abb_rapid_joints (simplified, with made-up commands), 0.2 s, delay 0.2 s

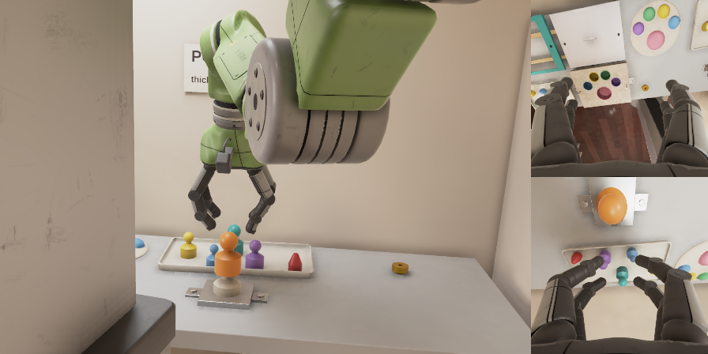R joints -30 -14 48 70 140 112 73, 472 9 872, 21 6 -98, -17 98 2, 43, tips 18 -29 147, 18 30 146, -18 29 147, -18 -29 147. L joints 25 -40 90 63 62 -150 127, 387 344 987, 0 0 -100, 0 -100 0, 126, tips 18 74 147, 18 -74 147, -18 -74 147, -18 74 147. Torso joints 772. Base. Camera -271 -229 1115, 94 24 -23, 26 -97 4
T_ROB_R: MoveAbsJ [-29.5,-14.0,48.4,69.8,140.1,112.4,72.5], v10, fine, tool0;
T_ROB_R: g_MoveTo 43.2;
T_ROB_R: Set_thumb [18.4,-29.4,146.7];
T_ROB_R: Set_index [18.4,29.8,146.4];
T_ROB_R: Set_middle [-18.4,29.2,146.6];
T_ROB_R: Set_ring [-18.4,-29.2,146.6];
T_ROB_L: MoveAbsJ [25.4,-39.9,90.1,63.4,61.9,-150.2,126.5], v10, fine, tool0;
T_ROB_L: g_MoveTo 126.1;
T_ROB_L: Set_thumb [18.4,74.0,146.6];
T_ROB_L: Set_index [18.4,-74.1,146.5];
T_ROB_L: Set_middle [-18.4,-74.1,146.5];
T_ROB_L: Set_ring [-18.4,74.1,146.5];
Set_torso [772.4];
Set_base [0.0,0.0,0.0];

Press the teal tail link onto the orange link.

T_ROB_R: MoveAbsJ [-27.7,5.0,39.3,55.2,143.0,105.2,74.4], v400, fine, tool0;
T_ROB_R: g_MoveTo 43.4;
T_ROB_R: Set_thumb [18.4,-29.5,146.7];
T_ROB_R: Set_index [18.4,29.9,146.3];
T_ROB_R: Set_middle [-18.4,28.7,146.8];
T_ROB_R: Set_ring [-18.4,-28.8,146.8];
T_ROB_L: MoveAbsJ [25.5,-40.1,90.2,63.6,62.0,-150.2,126.5], v10, fine, tool0;
